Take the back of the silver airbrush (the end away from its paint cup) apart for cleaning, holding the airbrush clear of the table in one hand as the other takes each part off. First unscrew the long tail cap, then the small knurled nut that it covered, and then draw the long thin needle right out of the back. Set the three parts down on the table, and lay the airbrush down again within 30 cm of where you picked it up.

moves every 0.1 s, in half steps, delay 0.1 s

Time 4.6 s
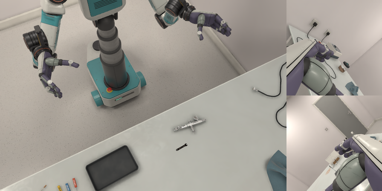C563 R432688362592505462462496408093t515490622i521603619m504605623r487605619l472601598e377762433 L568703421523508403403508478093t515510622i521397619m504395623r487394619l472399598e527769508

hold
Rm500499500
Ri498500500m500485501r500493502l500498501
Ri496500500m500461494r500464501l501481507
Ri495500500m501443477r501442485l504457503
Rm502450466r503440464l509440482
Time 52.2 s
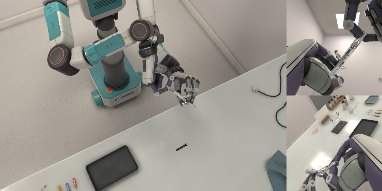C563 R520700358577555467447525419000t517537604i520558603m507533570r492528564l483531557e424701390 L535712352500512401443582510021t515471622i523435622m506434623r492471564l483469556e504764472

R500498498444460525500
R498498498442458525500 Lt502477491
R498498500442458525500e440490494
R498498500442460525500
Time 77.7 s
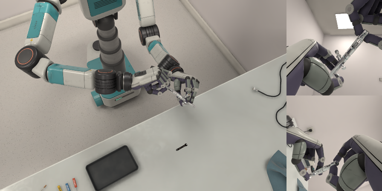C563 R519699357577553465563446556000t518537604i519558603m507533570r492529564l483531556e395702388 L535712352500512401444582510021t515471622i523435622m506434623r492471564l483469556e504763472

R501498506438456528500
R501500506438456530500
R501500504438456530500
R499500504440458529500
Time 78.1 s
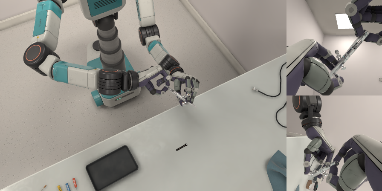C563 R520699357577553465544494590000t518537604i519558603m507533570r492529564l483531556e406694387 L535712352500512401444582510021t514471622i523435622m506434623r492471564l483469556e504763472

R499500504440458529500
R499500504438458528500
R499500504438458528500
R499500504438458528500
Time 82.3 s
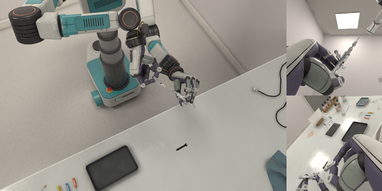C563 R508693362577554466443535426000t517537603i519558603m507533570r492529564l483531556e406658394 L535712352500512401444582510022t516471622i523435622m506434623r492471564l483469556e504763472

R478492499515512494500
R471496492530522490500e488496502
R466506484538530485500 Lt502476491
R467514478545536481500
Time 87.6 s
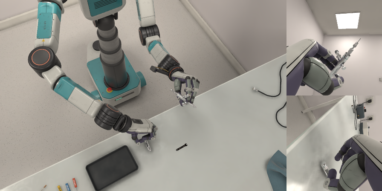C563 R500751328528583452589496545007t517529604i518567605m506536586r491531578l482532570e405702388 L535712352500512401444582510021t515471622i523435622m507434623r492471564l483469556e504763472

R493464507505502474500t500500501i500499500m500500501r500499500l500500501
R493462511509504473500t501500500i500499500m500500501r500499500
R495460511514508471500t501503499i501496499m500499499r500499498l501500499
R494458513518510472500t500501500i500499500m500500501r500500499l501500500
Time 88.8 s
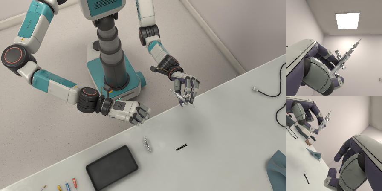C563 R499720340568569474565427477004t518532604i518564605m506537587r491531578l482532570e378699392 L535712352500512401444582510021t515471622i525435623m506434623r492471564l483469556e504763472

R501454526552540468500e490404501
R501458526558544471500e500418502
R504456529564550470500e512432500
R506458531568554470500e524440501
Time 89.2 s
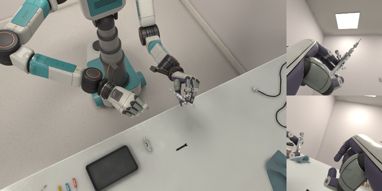C563 R499711345575562479536434435004t518532604i518564605m506537587r491531578l482532570e377685392 L535712352500512401444582510021t515471622i525435623m506434623r492471564l483469556e504763472

R508456533568554470500e533448498
R512460534570554473500e545456496
R516460534570554473500e557458495
R520464535568554474500e565460496
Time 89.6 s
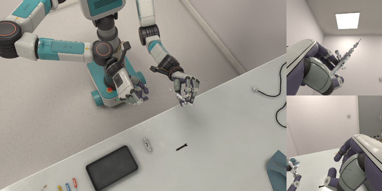C563 R501702352580556478490476403004t518532604i518564605m506537587r491531578l482532570e383673392 L535712352500512401444582510021t515471622i525435623m506434623r492471564l483469556e504763472

R524466533568554474500e569462499
R531470528566552476500
R537478525561550478500
R536492517553542480500
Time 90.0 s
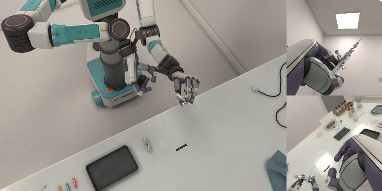C563 R508695359580553472449535421004t518532604i518564605m506537587r491531578l482532570e402665391 L535712352500512401444582510021t515471622i525435623m506434623r492471564l483469556e504763472

R533502508544534483500e559522493 Lt504476491i498509498
R530504504538532487500e563574484
R526508499536532486500e575624483
R523514493534530486500e585636495
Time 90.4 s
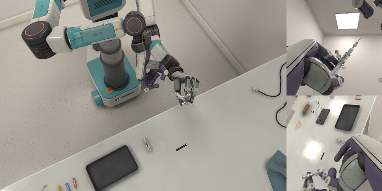C563 R514696361578554469439559447004t518532604i518564605m506537587r491531578l482532570e413672390 L535712352500512401444582510021t515471622i524435623m506434623r492471564l483469556e504763472

R511512491523520491500e558588505 Le498502498
R502504496e520534504
R498494500498502498500
hold
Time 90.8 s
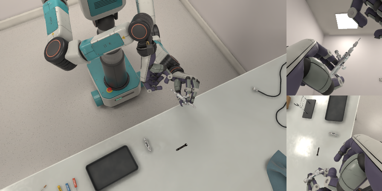C563 R516697359577554468437569464004t518532604i518564605m506537587r491531578l482532570e424691389 L535712352500512401444582510021t515471622i524435623m506434623r492471564l483469556e504763472

hold
R502498500
R502496502500502502500
hold
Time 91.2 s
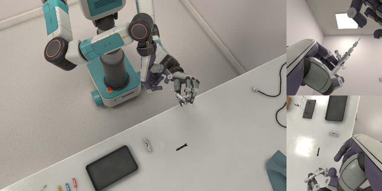C563 R516698359577554467437569464004t518532604i518564605m506537587r491531578l482532570e425691389 L535712352500512401444582510021t515471622i524435623m506434623r492471564l483469556e503763472

R504498501500500502500
R506502499
R508504497
R513508496
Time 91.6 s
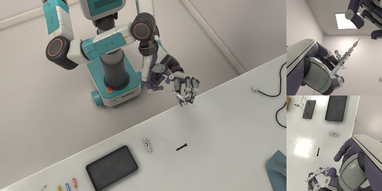C563 R517698359576555467436568465004t518532604i518564605m506537587r491531578l482532570e426690390 L535712352500512401444582510021t515471622i524435623m506434623r492471564l483469556e503763472

R515510494
R515510494
R515510494
R513510496
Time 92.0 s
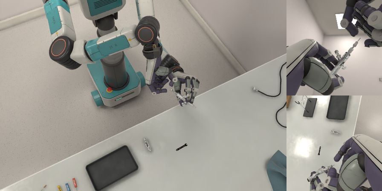C563 R521700357576555467435568465004t518532604i518564605m506537587r491531578l482532570e429691391 L535712352500512401444582510021t515471622i524435623m506434623r492471564l483469556e503763472

R511508495
hold
R502500500
hold
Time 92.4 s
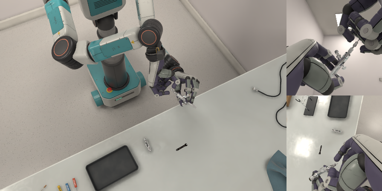C563 R523702356576555467436568465004t518532604i518564605m506537587r491531578l482532570e431692391 L535712352500512401444582510021t515471622i524435623m506434623r492471564l483469556e503763472

R500498502
Rt500502500i500498499 Lt502476490m499511496
Rt499505500i500495499
R502500500
Rt500503500i501495499
Rt500502500i501495499
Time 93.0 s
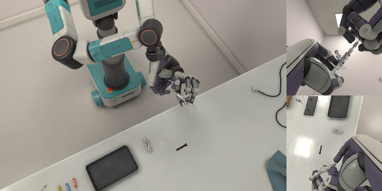C563 R523702356576555467436568465000t517535604i519560604m506537587r491531578l482532570e431692391 L535712352500512401444582510021t515471622i524435623m505434623r492471564l483469556e503763472

Ri501495499
Rt500502500i500495499
Rt500503500i500500499
Rt500501498i500498498
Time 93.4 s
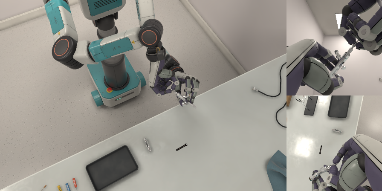C563 R523702356576555467436568465000t517537604i519555604m506537587r491531578l482532570e431692391 L535712352500512401444582510021t515471622i524435623m505434623r492471564l483469556e503763472

Rt501505496i501494496m500499497r500499497l501500498
Rt501508494i502490494m500498496r500499496l501499496
R500498502t501509494i502490493m500498496r500499496l502499496
Rt502511494i502490494m500498496r500499496l502499496
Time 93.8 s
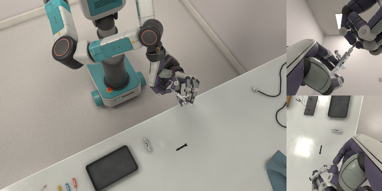C563 R523702356576555467436568465000t517538603i520554602m507536584r492530576l482532568e431692391 L535712352500512401444582510021t515471622i524435623m505434623r492471564l483469556e504763472

Rm500498496r500499496l502500496
Rm500499496r500499496l501499496
R498498500498500502500m500499496r500499496l501499496
R498498500494496503500t502512493m500499496r500499496l500500497
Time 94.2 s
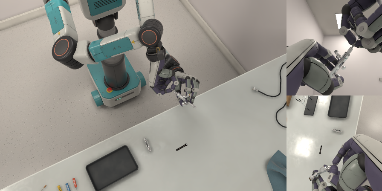C563 R523702356576555467436568464000t517539604i520553603m507533579r492529571l484530562e431692391 L535712352500512401444582510021t515471622i524435623m505434623r492471564l483469556e504763472

R500500502487492506500m500499496r500499496
R500500502481486510500m500499496r500499496l500501498
R500498500474482511500m500499496r500500496
R498500500468478512500
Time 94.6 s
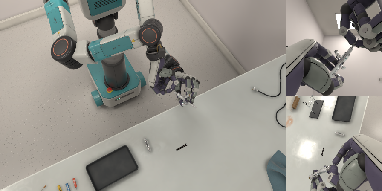C563 R523702356576556466435561454000t517539604i520553603m507532575r492528568l483530559e430691391 L535712352500512401444582510021t515471622i524435623m505434623r492471564l483469556e503763472

R498500500464474516500t502512492m500500497r500500497l500500499e473492493
R498500502457468521500 Li498511497
R498498500451464524500
R498498500444460525500
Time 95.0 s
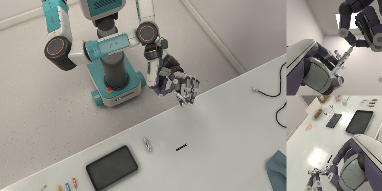C563 R523702356576555466441536427000t517539604i520553603m507532571r492528565l483531557e424690389 L535712352500512401444582510021t515471622i524435623m505434623r492471564l483469556e504763472

R498498500438456526500e451490492
R498498498436452528500
R500498498436452528500
R500498500436454528500e446492497
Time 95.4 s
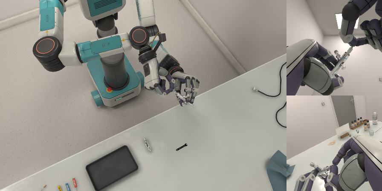C563 R523702356576556466468487406000t517539604i520553603m507532571r492528565l483531556e414689388 L535712352500512401444582510021t515471622i523435623m505434623r492471564l483469556e504764472

R498498500436454528500
R500496500436452528500
R500498500436452528500e455492502
R500496498436452526500
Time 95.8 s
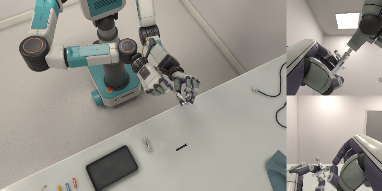C563 R523702356576556466509439421000t517539604i520553603m507532571r492528565l483531556e402687387 L535712352500512401444582510021t515471622i523435623m505434623r492471564l483469556e504764472

R500494500436452526500
R500498500436452528500
R502496502436452528500 Lt502477491m501511496
R504496502436452528500
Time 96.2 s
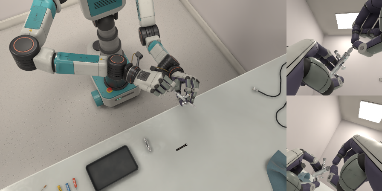C563 R523701355576555466547417469000t517539604i520553603m507532571r492528565l483531556e394687388 L535712352500512401444582510021t515471622i523435623m505434623r492471564l483469556e504763472

R504496502436452528500
R500498502436454528500
R500500500436454528500
R502500502436452528500
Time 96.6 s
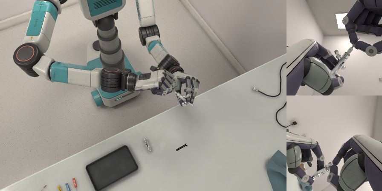C563 R523701355576555466565430530000t517539604i520553603m507532571r492528565l483531556e395700388 L535712352500512401444582510021t515471622i523435623m507434623r492471564l483469556e504763472

R501498506436452530500
R501496506436452530500
R503496506436452530500
R503498504436452530500
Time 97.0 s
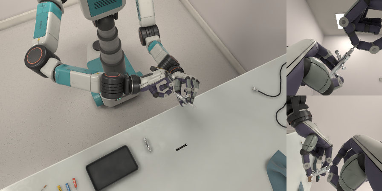C563 R523701355576555465556472578000t517539604i520553603m507532571r492528565l483531556e406698387 L535712352500512401444582510021t514471622i523435623m507434623r492471564l483469556e504763472

R501498504436452530500
R501500506436452530500t503512491i502492495m500501499r500501498
R501498506436454530500
R501498504436454530500
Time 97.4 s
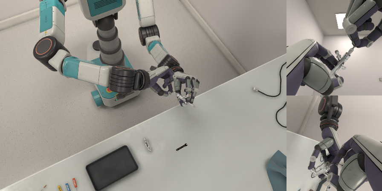C563 R523701356577555466523525594000t517539604i520553603m507532570r492528565l483531556e418687388 L535712352500512401444582510021t514471622i523435623m507434623r492471564l483469556e504763472

R501500504436452530500
R499500504436454530500
R500500502434454530500
R499500504434454530500
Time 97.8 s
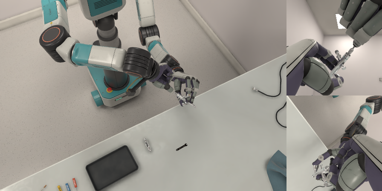C563 R523701356577555466482569570000t519539604i520553603m507533570r492529564l483531556e425677391 L535712352500512401444582510021t514471622i523435623m507434623r492471564l483469556e504763472

R500500502436454530500
R498500502436454530500
R498500502436454530500
R498500502436454528500
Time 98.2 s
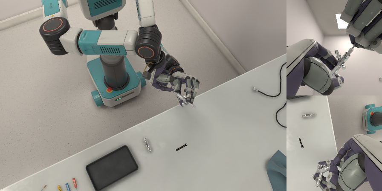C563 R523702357576555466447583517000t519539604i520553603m507533570r492529564l483531556e427670393 L535712352500512401444582510021t515471622i523435623m507434623r492471564l483469556e504763472

R498500500436454528500
R498500500436454530500
R498500500438454528500
R498498500442458527500
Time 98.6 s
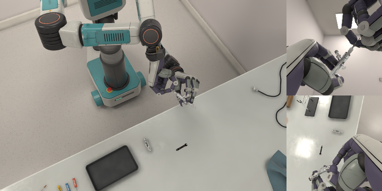C563 R523702356576555466435562456000t519539604i520553603m507533570r492529564l483531556e424665393 L535712352500512401444582510021t515471622i523435623m507434623r492471564l483469556e504763472

R498498500447462523500
R500498500455468519500
R500500500466476516500
R500498500481486510500
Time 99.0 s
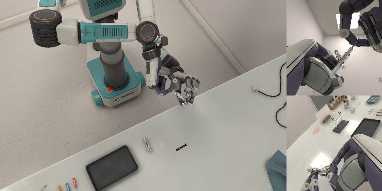C563 R523702356576555467446526420000t518539604i520553603m507533570r492529564l483531556e420662393 L535712352500512401444582510021t515471622i523435623m507434623r492471564l483469556e504763472

hold
hold
Rt500510493i501493496
Rt500504498i500497499
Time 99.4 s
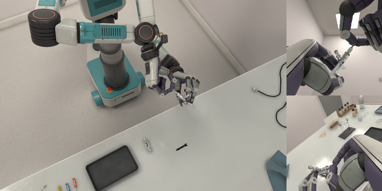C563 R523702356576556467451516414000t518539604i520553603m507533570r492529564l483531556e419661394 L535712352500512401444582510021t515471622i523435623m507434623r492471564l483469556e504763472

Rt501500500i499500500r501500500
Rt502498501i498501500r500500499
Rt501498500r499500500
R500500502498500500500t500498500i500501500r499500500
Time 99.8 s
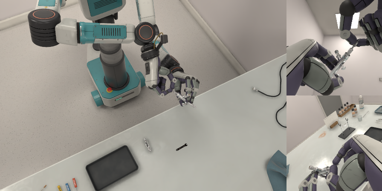C563 R523702356576556467451516415000t518538604i520554603m507533570r493529564l483531556e419661394 L535712352500512401444582510021t515471622i523435622m507434623r492471564l483469556e504763472

Rt500497500i499503500
Rt500494501i498508501m500500504r500500503l500500502
Rt500495500i498510501m500501506r500501506l500500505
Rt499498500i499506501m500502510l500501510
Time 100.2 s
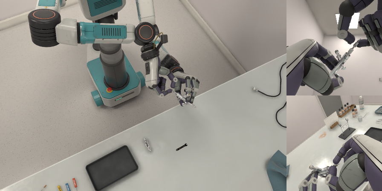C563 R523702356576555466451516414000t518534604i519558604m507533571r492528565l483531557e419661394 L535712352500512401444582510021t514471622i523435622m507434623r492471564l483469556e504763472

Rt499501499i500501500m500501505l500500506
Rm500501507r499502505
Rt500501500m499502507r499502505l500500505
Rm499502507 Lt504477491i499510498m498512496
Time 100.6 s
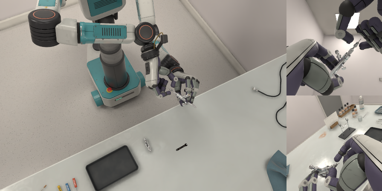C563 R523702356576555466451516415001t518533604i518563604m507534581r492530573l482531564e419661394 L535712352500512401444582510021t514471622i523435622m507434623r492471564l483469556e504763472

R500498500502502498500m500501503r500501503l500501502
R500498500515510494500m500501502r500500502l500501502
R500500502528520487500
R500500502543530481500l500501503
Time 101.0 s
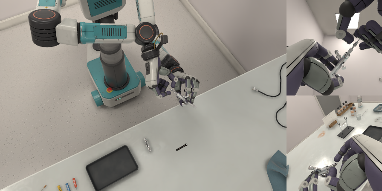C563 R523702356576555466448521417001t518533604i518563604m506536586r492532577l482531568e419662393 L535712352500512401444582510021t515471622i524435623m505434623r492471564l483469556e504763472

R500498502553538477500l500501502
R502498502560544473500e522510501
R502498502566550470500
R502496502571550469500
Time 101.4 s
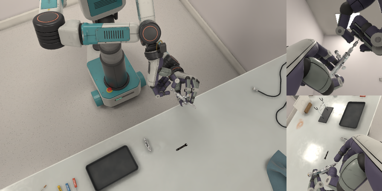C563 R523702356576555466436558450001t518533604i518563604m506536587r491531578l482532570e423664393 L535712352500512401444582510021t515471622i524435623m505434623r492471564l483469556e504763472

R500498502571550469500
R500498502571550469500
R502496502571550469500
R502496500571550469500
